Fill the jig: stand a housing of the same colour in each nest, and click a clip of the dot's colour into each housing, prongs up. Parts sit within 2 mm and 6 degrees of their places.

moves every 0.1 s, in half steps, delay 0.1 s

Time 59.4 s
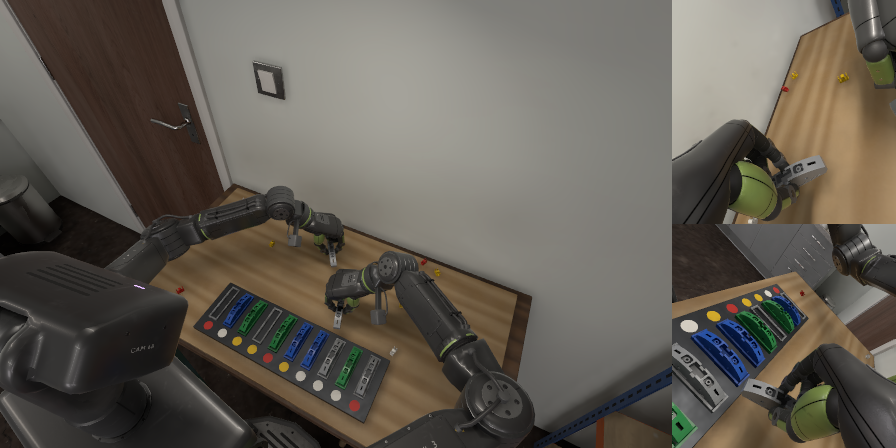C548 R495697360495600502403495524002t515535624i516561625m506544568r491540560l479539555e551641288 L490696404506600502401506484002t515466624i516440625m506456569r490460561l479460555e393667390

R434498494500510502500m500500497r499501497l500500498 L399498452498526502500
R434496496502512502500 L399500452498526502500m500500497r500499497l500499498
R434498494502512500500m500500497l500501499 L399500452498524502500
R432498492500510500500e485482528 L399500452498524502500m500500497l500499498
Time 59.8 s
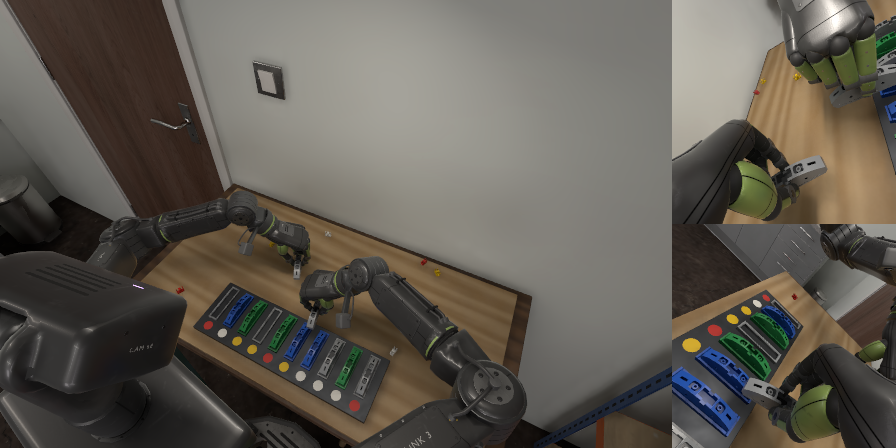C548 R481697359495600502405495532002t515535624i516561625m507544565r490541557l479539553e550639291 L468696395505600500400505503002t515466624i516440625m506456566r490459558l479459553e371666387

R432496492500510500500m500501498r500501499l500501499e485478528 L399498452498526502500r499499499
R434496494502512500500e480480530 L401498452498526502500
R434498494502512502500e478478534 L401500452498524502500m500499499r500499499l500499499
R436496493502510502500r500502499l500501499 L405498455500524500500
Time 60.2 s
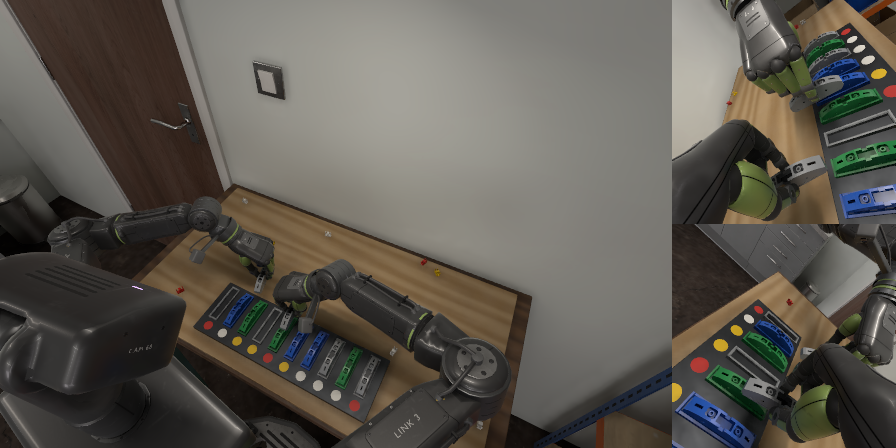C548 R466697358496600503409495540002t515535624i516561625m507545563r490542557l478541552e546635298 L446696385505600499402505521002t515466624i516440625m506456564r490459557l478459551e349658381

R442498493500510500500 L408498457500526500500
R450502494500510500500 L424502463498524502500r500499499
R462512496500510502500 L443512471498518502500
R474522495500508502500 L462524480498514500500
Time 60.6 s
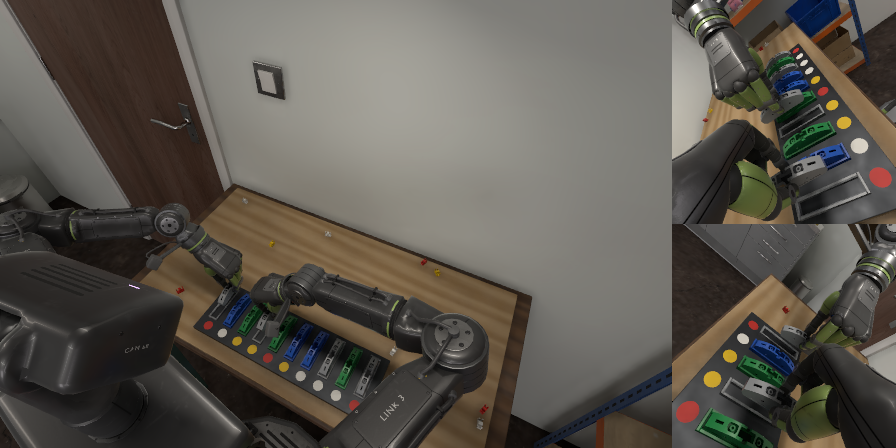C548 R454698358496600503412495547002t515535624i516561625m507545563r490543556l478542551e540630305 L427697377504600498408504538003t515465624i516440625m506455563r490458556l478458551e333640371

R486534496 L477532487500508500500
R494528497e493514509 L491528495500504500500
Re493504505 L496514498
R502500498
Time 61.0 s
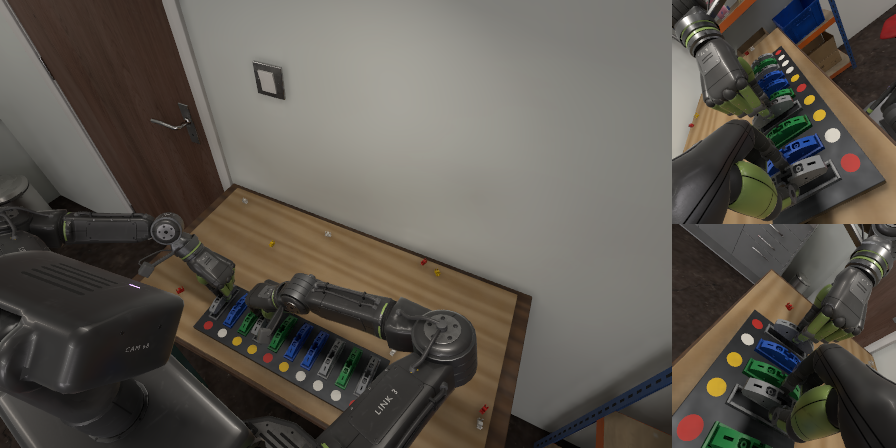C548 R451704357496600503413495549002t515535624i516561625m507545563r490543556l478542551e537633308 L423703375504600498410505543003t515465624i516440625m506455563r490457556l478458551e331636369

L500496496
hold
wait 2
L502498496
R502498496
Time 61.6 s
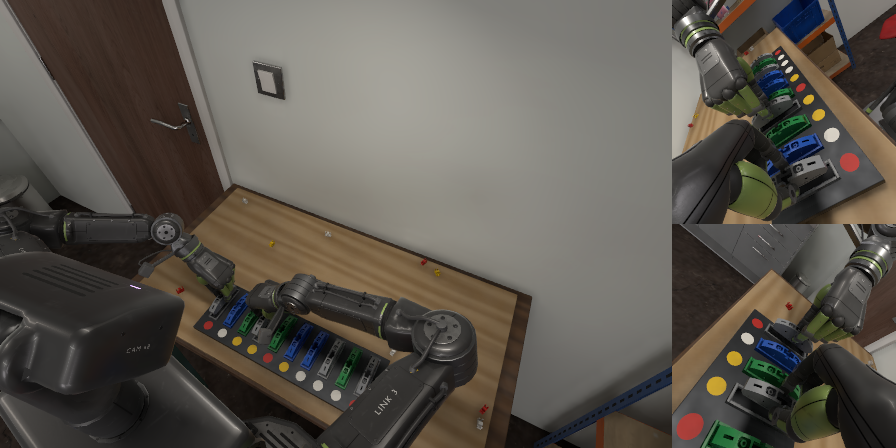C548 R452704357496600503413495549002t515535624i516561625m507545563r490543556l478542551e537633308 L423703375504600498410505543003t515465624i516440625m506455563r490457556l478458551e331636369

Lt503483494
hold
hold
R502506496500498498500 L498506500
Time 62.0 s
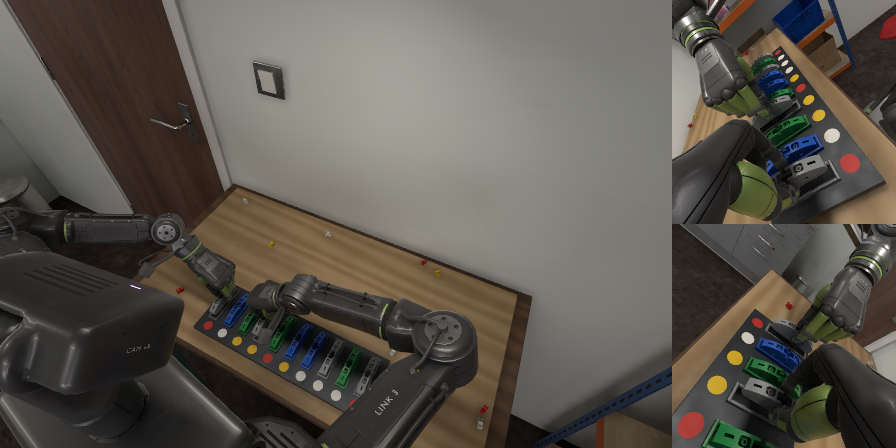C548 R452704357496600503413495549002t515535624i516561625m507545563r490543556l478542551e538633308 L423703374504600498410505543003t516466624i516440625m506455563r490457556l478458551e331637369

R503514494500496498500 L496514502500498500500
R503516494 L498516502
R500514496 L500512498
R500512498 L502510496
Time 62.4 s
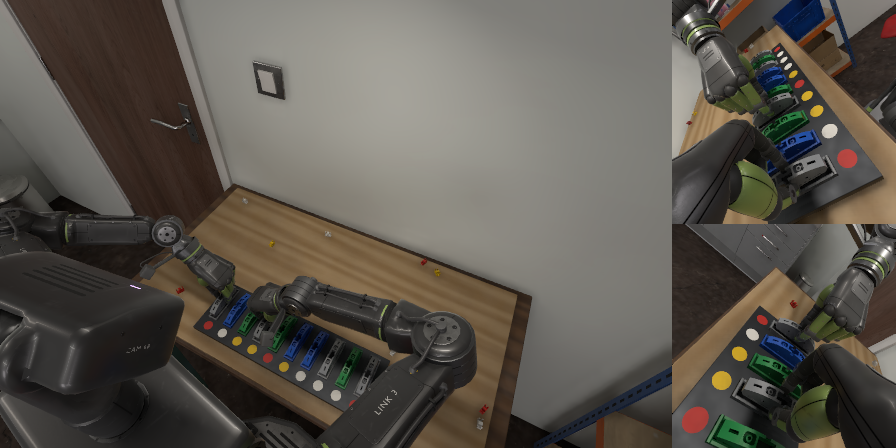C548 R452706357497600503412495548002t515535624i516561625m507545563r490543556l478542551e537634308 L422706375504600497410505543003t516466624i516440625m506455563r490457556l478458551e331637369

R500510496 L500508498
R500506496 L500506498
R502502498
L500500496
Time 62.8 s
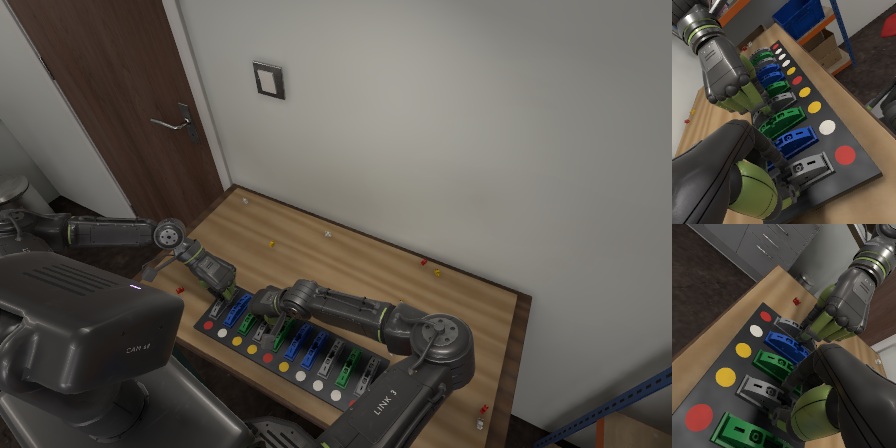C548 R452709357497600503412495548002t515535624i516561625m507545563r490543556l478542551e537636308 L422708375504600497410505543003t516466624i516440625m506455563r490457556l478458551e331638369

hold
L500500498
hold
Rt502513496i502487496 Lt502488496i501512496
Rt501504499i501495499 Lt500496499i500504499
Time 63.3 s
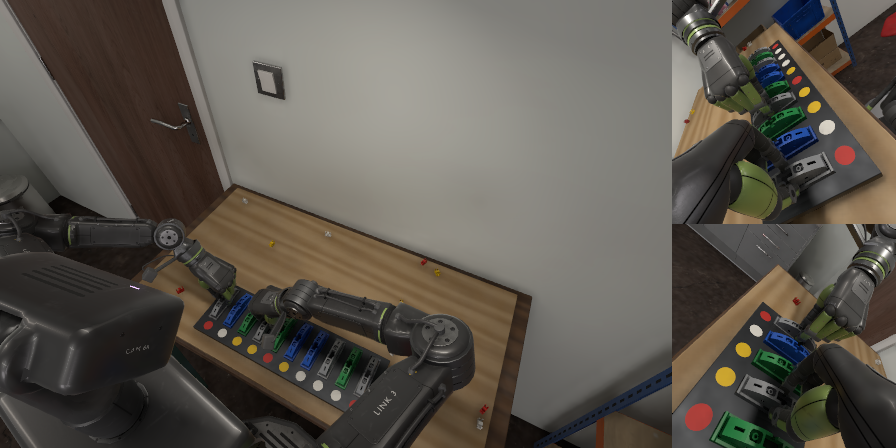C548 R452709357497600503412495548002t515536624i516561625m507545563r490543556l478542551e537636308 L422708375504600498410505543003t516465624i516440625m506455563r490457556l478458551e331638369

R500500498t500499500i500501500 Lt500501500i500499500
Rt500497500i500503500 Lt500503500i500497500
Rt500495500i500504500 Lt500505500i500496500
Rt500490500i500507500m500499505r500498504l500499504 Lt500508500i500493500m500502503r500500503l500502503
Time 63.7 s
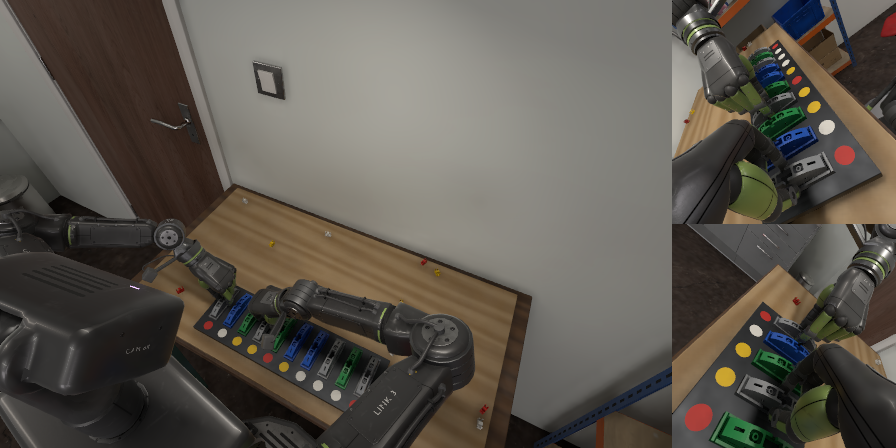C548 R452709357497600503412495548006t515534624i516564626m507545563r490543556l478542551e537636308 L422708375504600498410505543006t515468624i516437625m506455563r490457556l478458551e331638369

Rt499489500i499504500m500499506r500499503l500499503 Lt500508500i500496500m500501504r500501503l500501503
Rt499494500m500500506r500498507l501498506 Lt500505500m500501509r500502507l501502506
Rt500499500i500499500m500500503r500499504l501499503 Lt500501500i499500500m500500506r500501504l500501504
Rm500500502r500500504l500500503 Lt500499500m500500505l500500503
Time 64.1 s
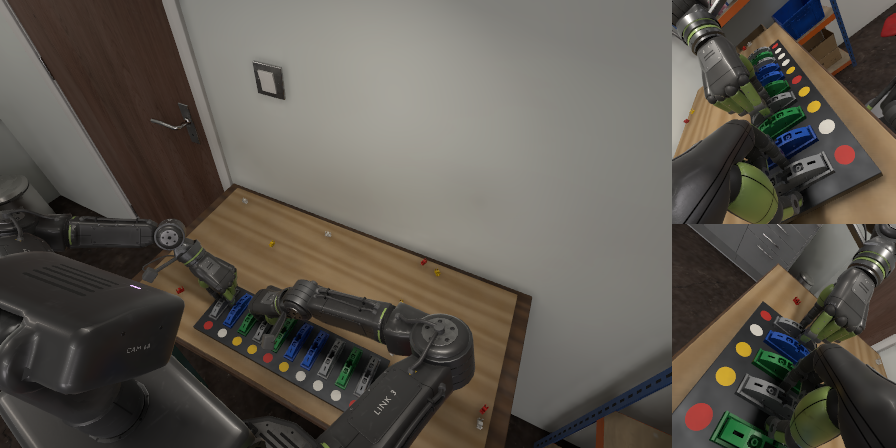C548 R452709357497600503412496548017t515524624i515569626m507544569r490541561l478540556e537636308 L422709375504600497410505543016t515475624i516432625m506457570r490459561l478460556e331638370

Rm500500502r500500502l500500502 Lr500500502l500500502
Rt500501500m500500502r500500502 L500496498m500500502
R500496498m500500502r500500502 Lm500500502r500500502
Rm500500502r500500502l501500501 L502494498r500500502l501500501
